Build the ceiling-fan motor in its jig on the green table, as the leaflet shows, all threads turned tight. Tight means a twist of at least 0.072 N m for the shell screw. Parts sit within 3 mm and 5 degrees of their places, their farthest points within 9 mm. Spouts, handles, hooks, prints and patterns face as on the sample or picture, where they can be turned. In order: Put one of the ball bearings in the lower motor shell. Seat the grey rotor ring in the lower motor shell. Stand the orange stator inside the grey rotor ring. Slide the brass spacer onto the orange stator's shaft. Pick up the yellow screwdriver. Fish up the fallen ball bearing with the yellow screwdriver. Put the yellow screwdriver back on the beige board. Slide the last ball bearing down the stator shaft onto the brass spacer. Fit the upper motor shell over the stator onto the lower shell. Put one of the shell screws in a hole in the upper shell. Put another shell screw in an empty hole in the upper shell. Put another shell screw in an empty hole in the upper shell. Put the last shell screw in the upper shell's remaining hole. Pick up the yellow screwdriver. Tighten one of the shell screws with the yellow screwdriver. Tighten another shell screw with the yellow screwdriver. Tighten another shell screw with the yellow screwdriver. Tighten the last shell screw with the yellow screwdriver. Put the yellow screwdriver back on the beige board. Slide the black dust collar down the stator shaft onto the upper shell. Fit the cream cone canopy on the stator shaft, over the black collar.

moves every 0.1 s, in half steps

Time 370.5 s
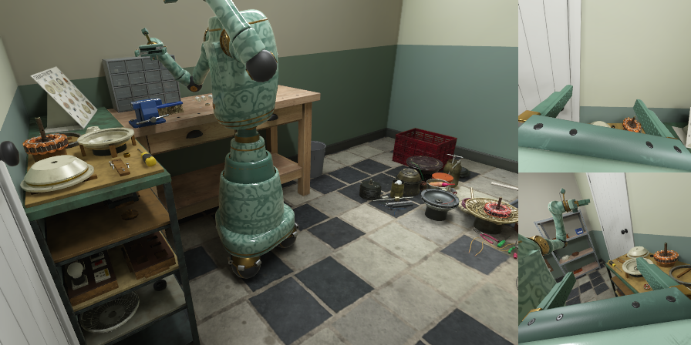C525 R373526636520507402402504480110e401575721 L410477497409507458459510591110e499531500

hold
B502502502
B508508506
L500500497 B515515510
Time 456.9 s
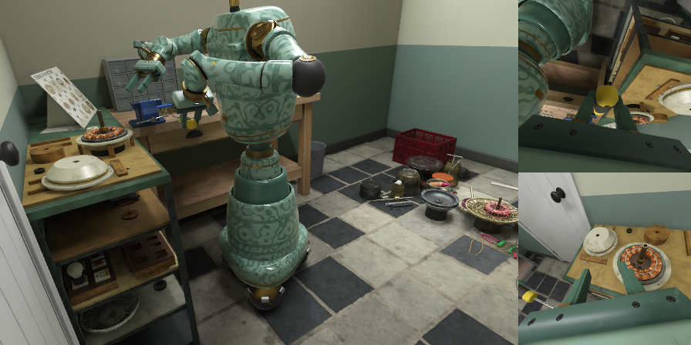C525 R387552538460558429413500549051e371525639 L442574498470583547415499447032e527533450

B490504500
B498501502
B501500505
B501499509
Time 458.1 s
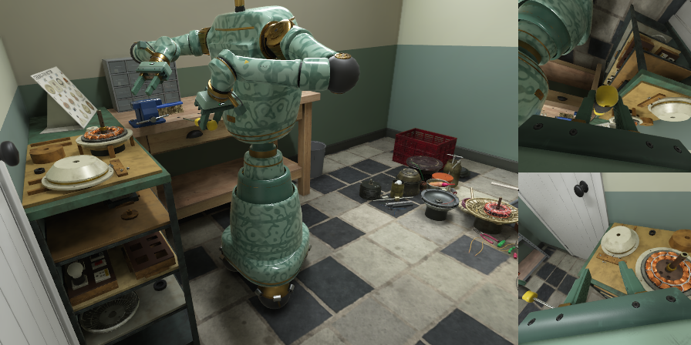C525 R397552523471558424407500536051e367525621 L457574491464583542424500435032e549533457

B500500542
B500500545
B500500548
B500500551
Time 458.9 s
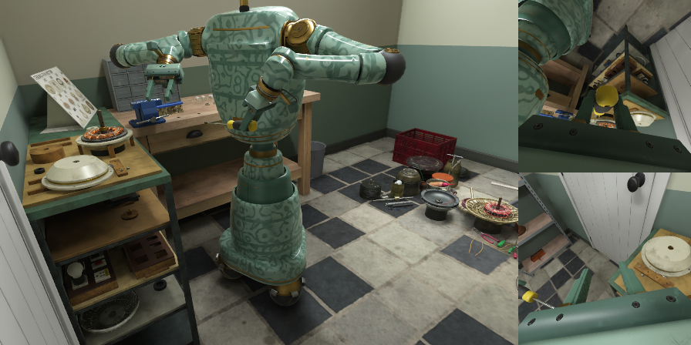C525 R419552498493558419400500508051e363525580 L486574484453583530445500416032e586533479

B500500566
B500500568
B500500572
B500500573
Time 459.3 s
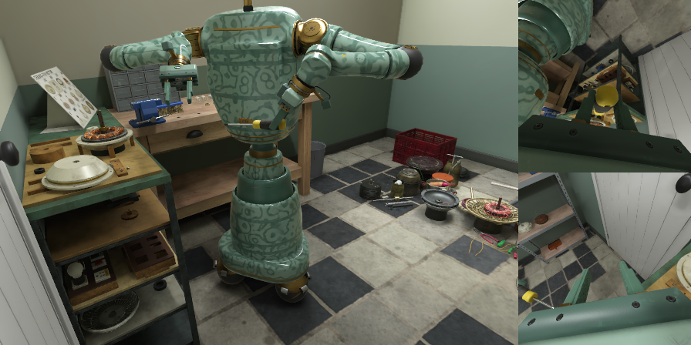C525 R442552482512558420401500485051e367525552 L509574484447583519466500406032e606533499

B500500575
B500500577
B500500579
B500500581
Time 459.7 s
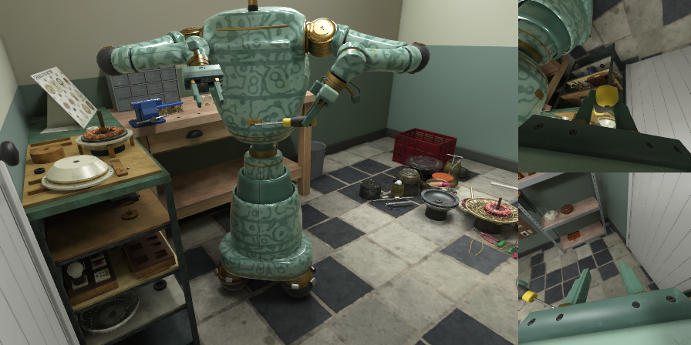C525 R467552472531558425407500462051e378525523 L533574490444583506489500401032e623533527

B500500581
B500500582
B500500584
B500500586
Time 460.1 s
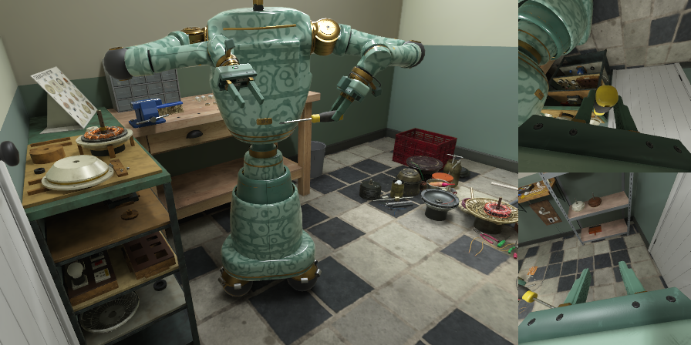C525 R493552468546558433418500443051e398525496 L553574500444583494511500401032e634533560

B500500587
B500500586
B500500587
B500500588
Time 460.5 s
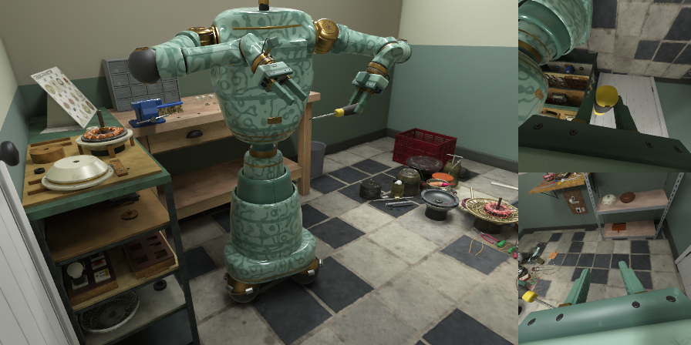C525 R527552472564558450438500421051e425525473 L576574520449583478540500408032e636533598

B500500587
B500500588
B500500587
B500500587
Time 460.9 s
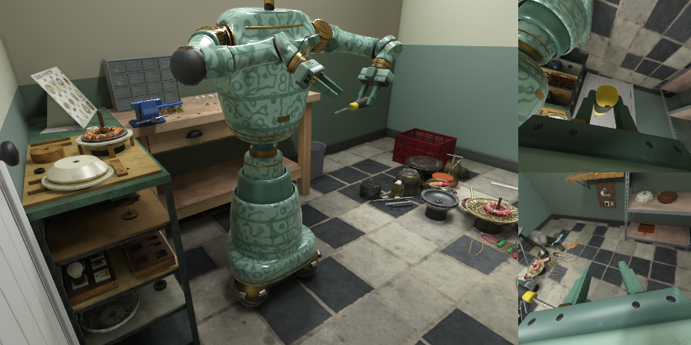C525 R553552483574558466458500409051e457525458 L589574540455583466560500420032e628533634

B500500587
B500500586
B500500586
B500500584
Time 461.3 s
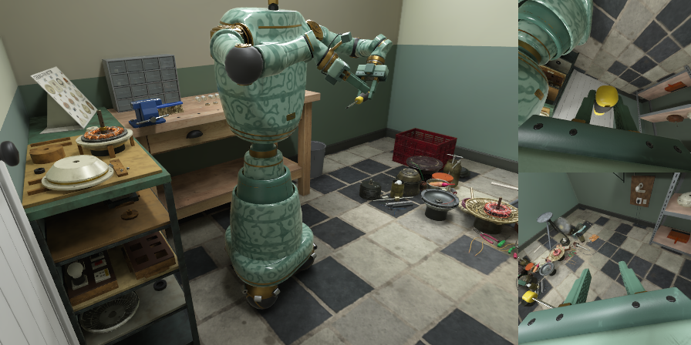C525 R581552504581558489486500401051e492525452 L598574569467583455581500441032e611533666

B500500582
B500500581
B500500580
B500500579
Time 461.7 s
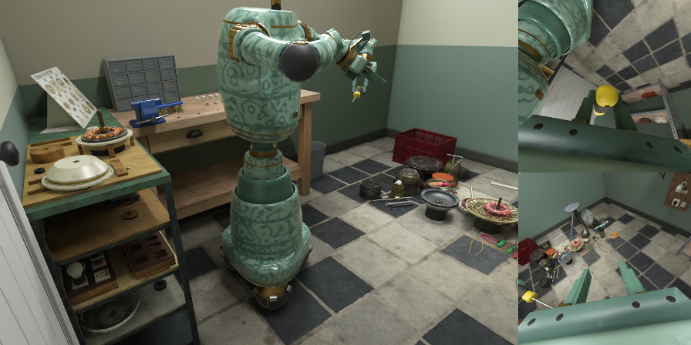C525 R598552527581558509511500401051e525524455 L599574595479583448593500462032e587533692

B500500577
B500500575
B500500572
B500500570
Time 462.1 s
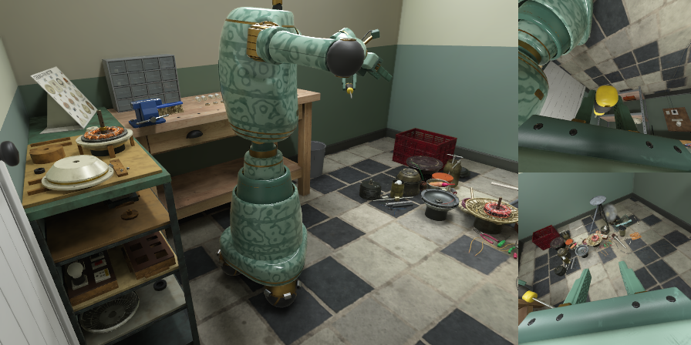C525 R609552552577558527534500406051e554525465 L594574618492583445599500485032e561533710

B500500568
B500500565
B500500563
B500500560
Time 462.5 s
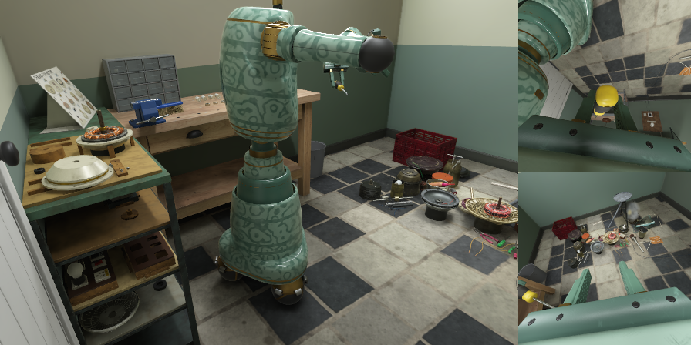C525 R613552575570558542552500414051e577525479 L586574637503583444600500505032e534533720

B500500557
B500500554
B500500551
B500500548
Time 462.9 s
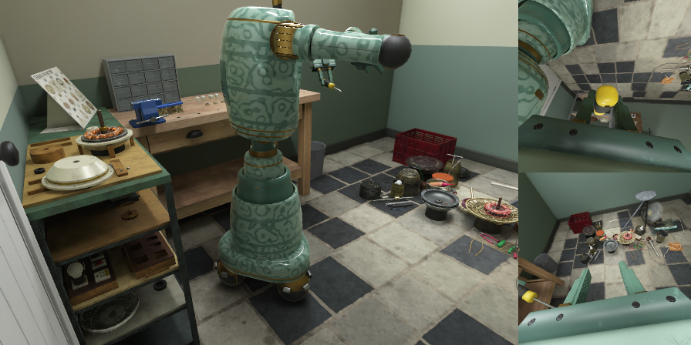C525 R614552595562558553565500424051e594525494 L576574651512583445598500521032e512533725

B500500545
B500500541
B500500537
B500500535
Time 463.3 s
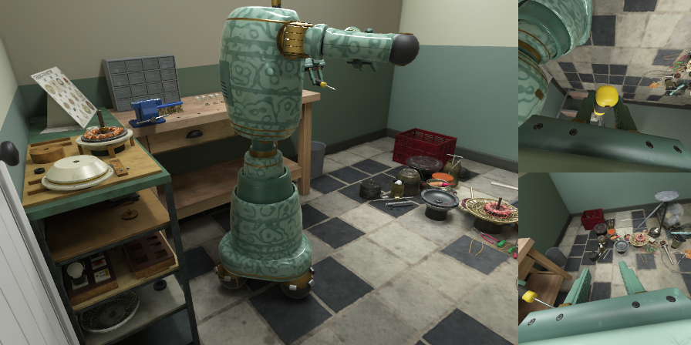C525 R612552609554558561574500433051e605525507 L567574661519583447594500534032e494533725

B500500531
B500500528
B500500523
B500500520
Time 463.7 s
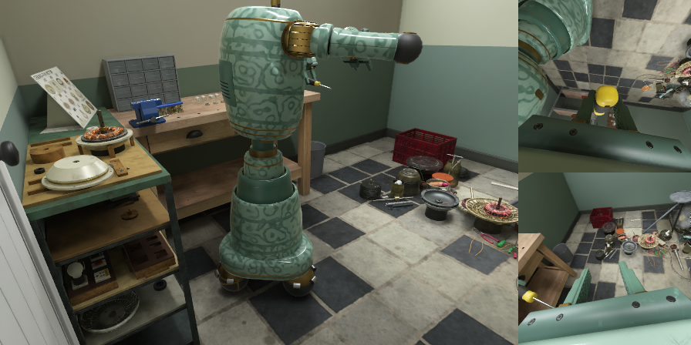C525 R609552619549558565580500440051e611525517 L560574666523583449591500542032e482533725

B500500516
B500500512
B500500508
B500500505
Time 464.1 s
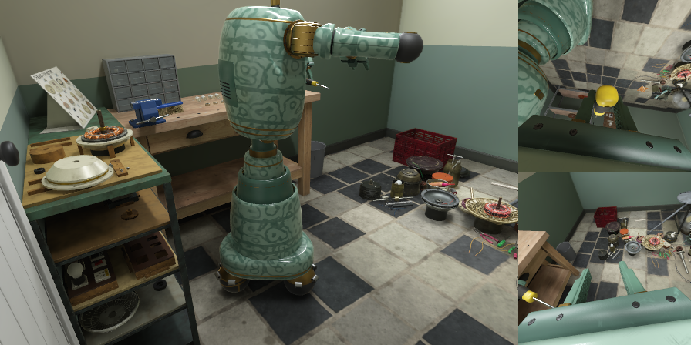C525 R608552623546558567582500443051e614525521 L557574669525583450589500545032e476533724

hold
hold
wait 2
L504500502500498500500
L511502504501494502500
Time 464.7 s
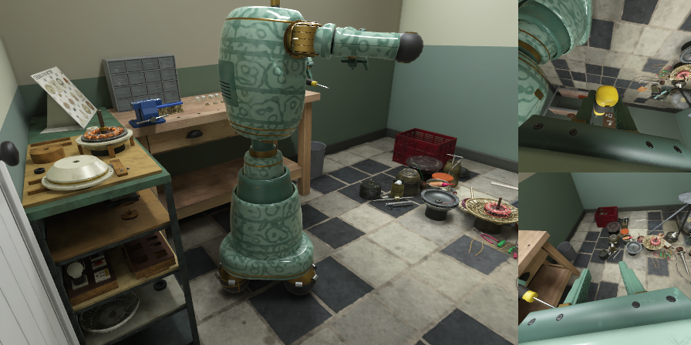C525 R608552624546558567582500443051e614525522 L557575669526583451589500546032e476533724

L519506507504488502500
L526508512505482503500e520526496
L534512515507478505500e529536493
L543516518508472506500e536538492
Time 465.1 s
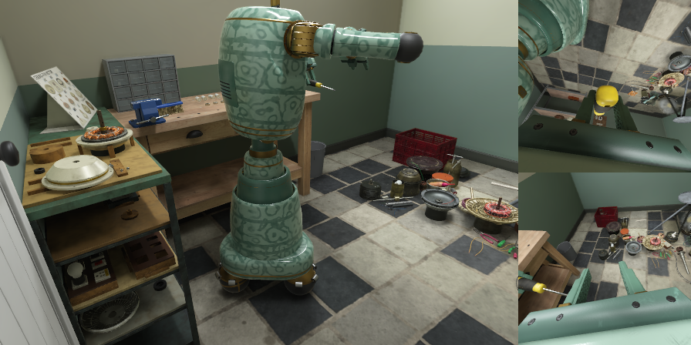C525 R608552624546558567582500443051e614525522 L562576671528585456584500555032e481538723

L548520522511466506500e543538489
L551526527511458509500e548540485
L552532532511452512500e551540482
L550540536512444516500e555542478
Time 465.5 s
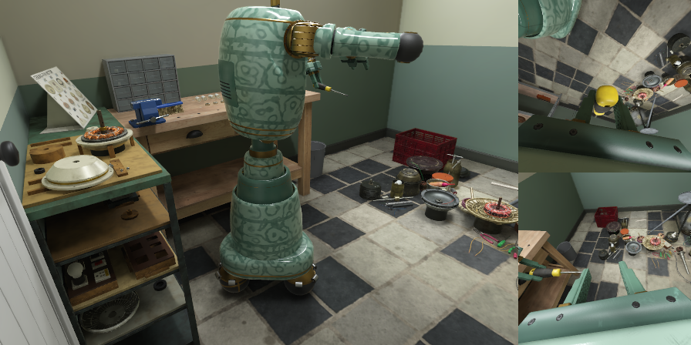C525 R608552624546558567582500443051e614525522 L574583678533591475561500579032e491547720

L547548541511436519500e557542474
L541560547510428521500e553544470
L529574552507420523500e546548462
L514590552502410527500e537558451
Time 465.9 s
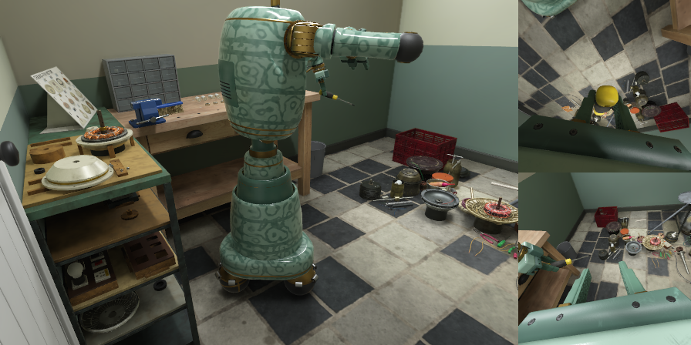C525 R608552624546558567582500443051e614524522 L582594686527596495520499598032e503557713

L495610552497398530500e524572439
L468640549489380530500e505592421
L441656536484376527500e481598408
L419658517482386521500e460588405
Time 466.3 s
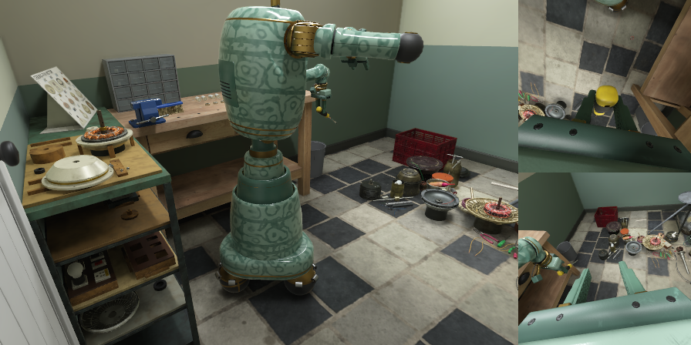C525 R608552624546558567582500443051e614525522 L579620697503600503442499581032e505575697

L406648499481400514500e444574408
L399638485479410510500e434562412
L394628473481420506500e428550414
L395612465483432502500e425538417
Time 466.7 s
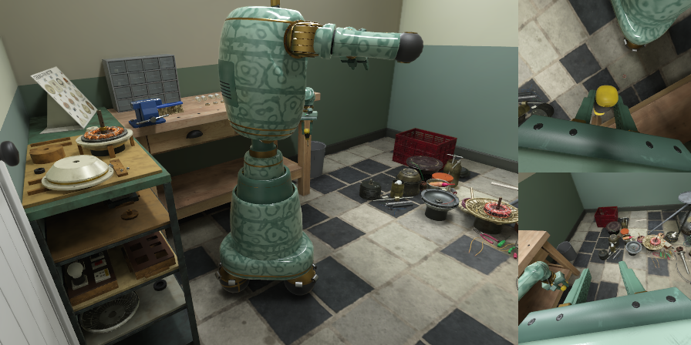C525 R608552624546558567582500443051e614525522 L557654695496599485401499515032e492588678

L395598459484440500500e426528419
L401584457487448501500e433518426
L411570456490458498500e439508434
L422556459493466498500e447502443
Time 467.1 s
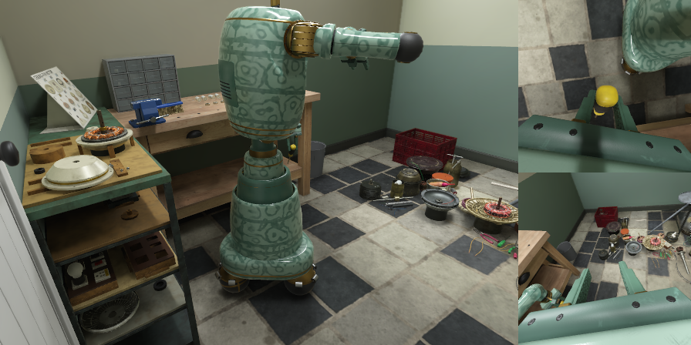C525 R608552624546558567582500443051e614524522 L536673685505596474403499476032e478593662

L434542464493474498500e458500455
L450530470496480498500e467498465
L465520478497486500500e478498474
L479510489
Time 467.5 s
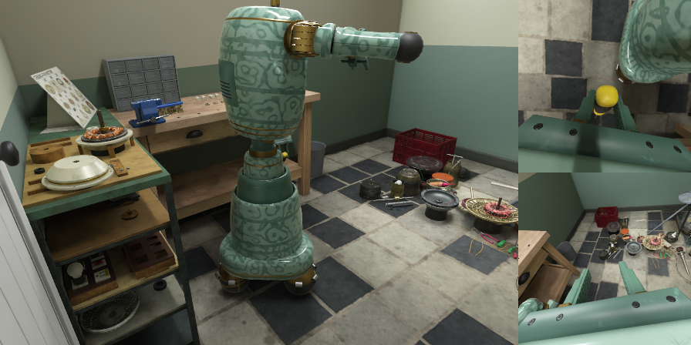C525 R608552624546558567582500443051e614524522 L524681678511595472408499460032e471592654

L492502497500498500500
hold
hold
hold
R500502500 L500500500
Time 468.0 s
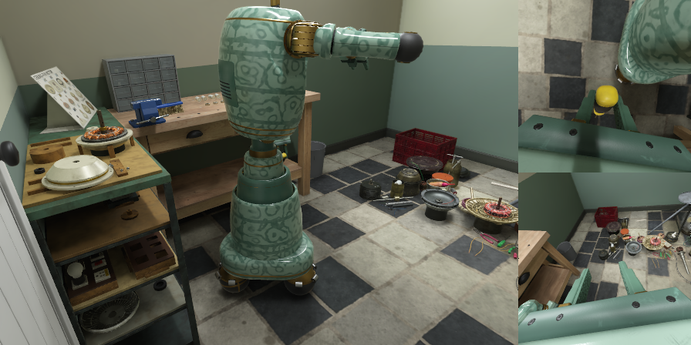C525 R608552624546558567582500443051e614525522 L523681678511595472409499460032e470592653

R500508500e501510502 L500508500e501508502
R500518500e505520503 L500516500e501518502
R500526500e508528503 L499524498e500526500
R500532500e510536505 L497532500e498532501
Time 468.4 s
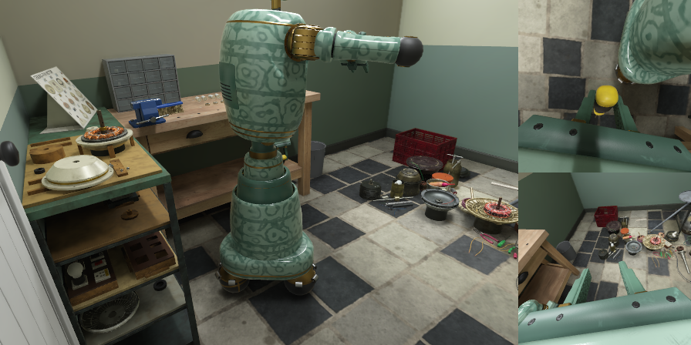C525 R608556624546558567582500443051e615529522 L523685678511595472409499460032e470595653

R500540500e511544506 L499538498e500536503
R500548500498500501500e511550506 L500546500501500502500e504540505
R500550500e511552506 L498548501e507540505
R500546500e512548508 L498542501500500500500e503538503
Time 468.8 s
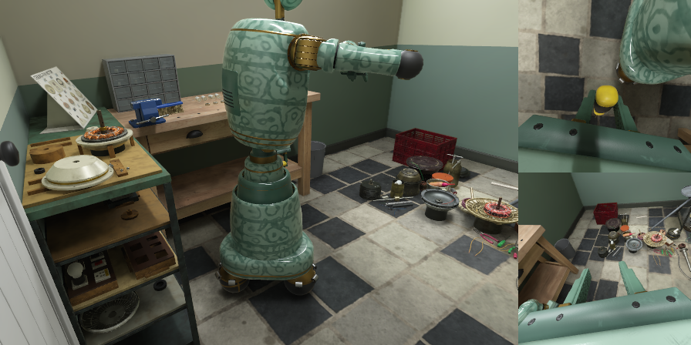C525 R608566624546559567582500443051e617539524 L523695678510595472409498460032e471604654

R501546502e514548507 L497540500e503538503
R505554503500500503500e512552505 L499542498e503538503
R508552503498500504500e512550505 L500536500e501538502
R508556503497500505500e512552505 L500536500e500538503
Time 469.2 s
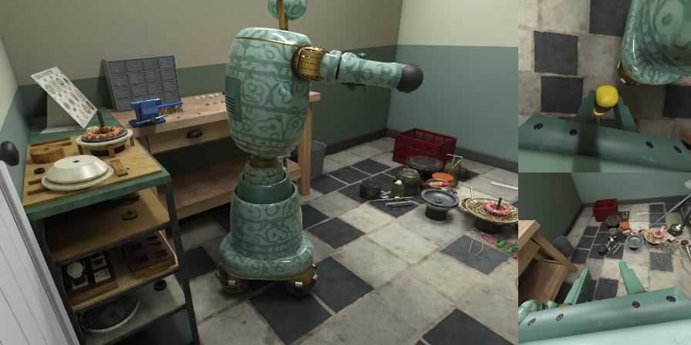C525 R609577625545560566582501443051e620550525 L523704678510595472408498460032e471612655

R505554503497500505500e514550507 L499538498e500536503
R505560503497500505500e512552505 L497540500e503536503
R505554503498500504500e512550505 L498536501e501536502
R507558502498500504500e512552505 L500538500e503536503
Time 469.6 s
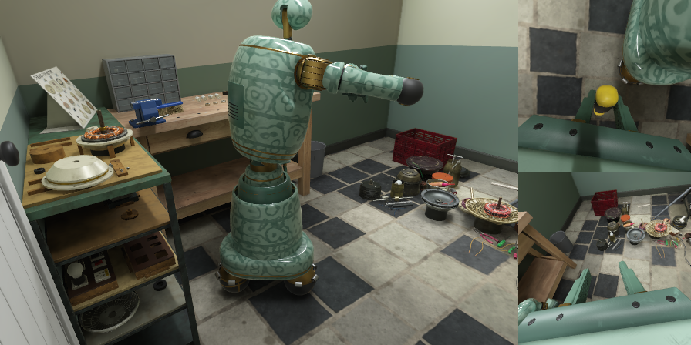C525 R611590625542563565582504443051e623561526 L523713678511595472409498460032e471620655

R508558503497500505500e512552505 L500538500e503536503
R508558503498500507500e512552505 L500536500e503536503
R505556503500500506500e512552505 L498536501e500536503
R505556503498500504500e514552507 L497538500e500536503
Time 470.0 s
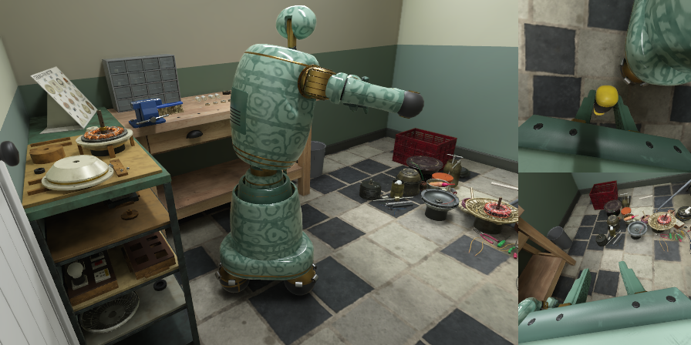C525 R612603626539566564582506443051e626573527 L523721678510595472408498460032e472627656

R507556502497500505500e514552507 L499536498498500501500e503534503
R507562502497500505500e512556505 L499540498e504536505
R507560502497500505500e514556507 L500538500e501536504
R505560503497500505500e514556507 L500538500e500534503
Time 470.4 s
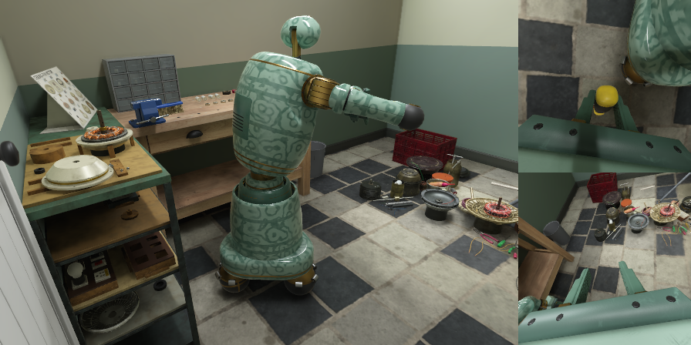C525 R614616627537569563582508443051e628585529 L522730678510595471409497460032e472635657

R505562503498500507500e512556505 L500540500e501534502
R505564503498500507500e512556505 L500540500e503534503
R504560502497500505500e514554507 L500538500e500534503
R504562502497500505500e514556507 L500540500e501534504
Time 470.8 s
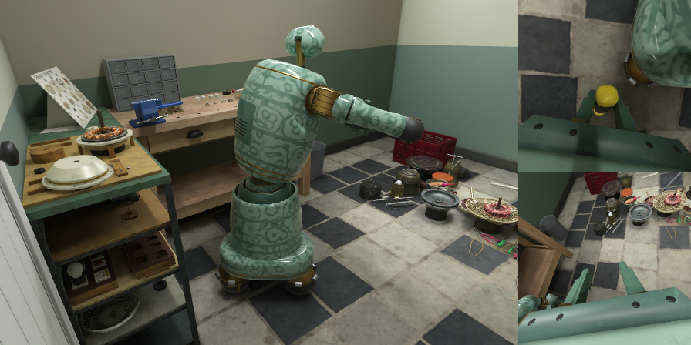C525 R615630628533572561581511443051e631597530 L523739678510595471408497460032e473643657

R504562502498500507500e512558505 L501540502503500500500e501534504
R504566502497500508500e512560505 L501540502e501534504
R504562502495500507500e514556507 L500538500e501532507
R504560502497500505500e512554505 L500538500e501532507
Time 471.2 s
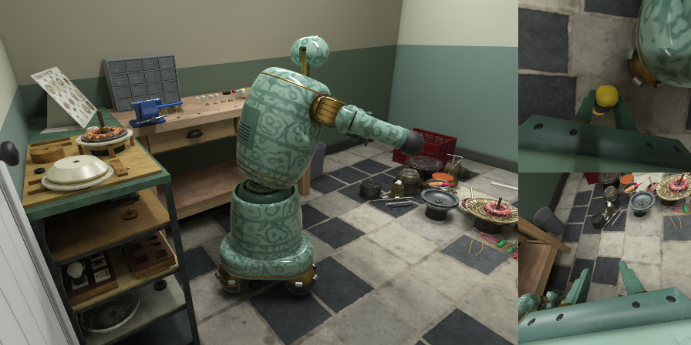C525 R616644628529575559581514442051e634610531 L523748678510595472408497460032e473650659

R503556500497500505500e512554505 L501536502e501532507
R501550502497500505500e514552507 L501532502e498530507
R501536502498500504500e515542508 L501524502500500497500e495524507
R500524500500500503500e510526505 L501514502e497516505
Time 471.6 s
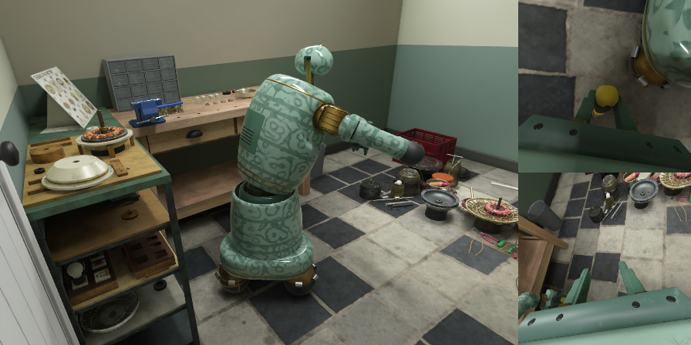C525 R617655628526577558580516442051e637620533 L523755678511595472408498460032e473657660

R500512500e503512500 L501506502e498506507
hold
R499502498 L500500500
hold
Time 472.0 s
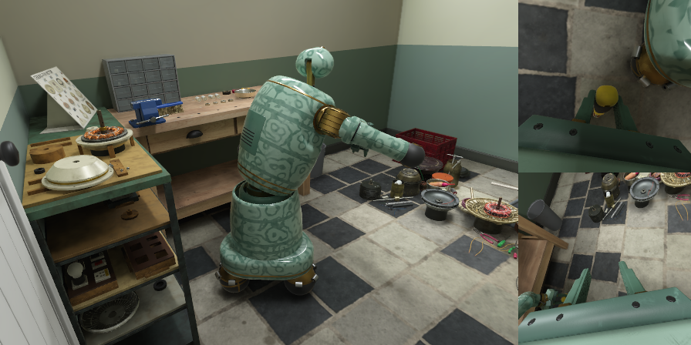C525 R617656628526577558580517442051e637622533 L524756678511595472408499460032e473657661

hold
R498502501
R497510505497498500500
R492522512497496500500
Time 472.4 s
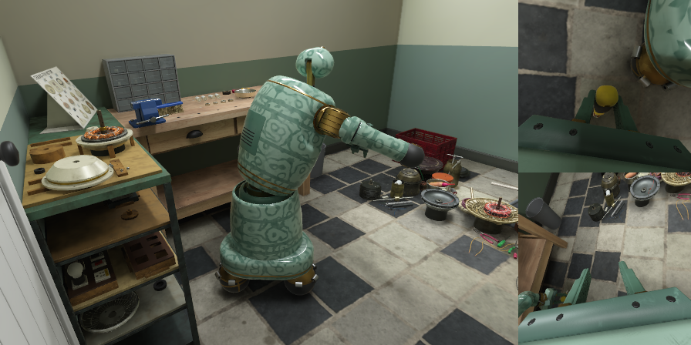C525 R617657629525578557580516443051e637622534 L524756678511595472408499460032e473657661

R483540523494492500500
R478556533492488499500
R473568539490486501500
R472576543489486499500
